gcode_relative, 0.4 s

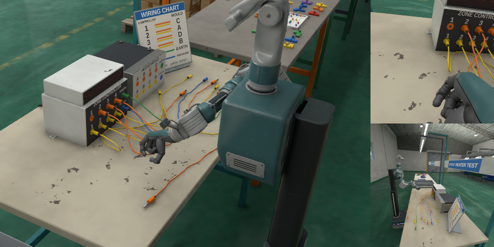R 420 -98 944, 17 41 -90, 91 -41 -2, 13, tips 17 27 107, 17 67 108, 7 44 74, -10 40 66, -21 39 60. Base. Camera -223 1110 1948, 33 -78 -53, -90 -43 7

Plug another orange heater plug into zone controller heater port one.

G91 G1 X-53.4 Y39.6 Z-41.6 A1.2 B-0.9 C17.4 S13.1
